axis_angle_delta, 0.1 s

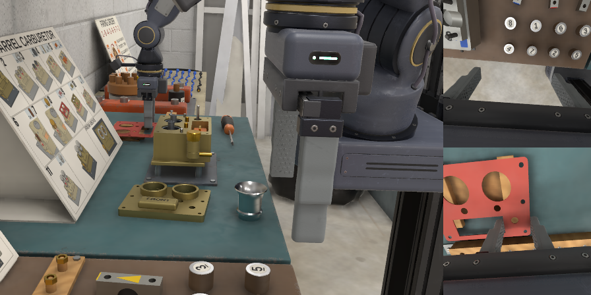R 475 -320 804, 0 0 -100, -1 -100 0, 39. L 260 587 989, 0 0 -100, 0 -100 0, 110. Base. Camera 331 936 1128, -4 -95 -30, -100 3 5

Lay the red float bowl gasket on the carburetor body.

right position: 0.0 0.0 0.5; rotation: 0.64 -0.75 -0.13 0.1; gripper: 3.4
left position: 0.0 0.0 0.0
base: 0.0 0.0 0.0
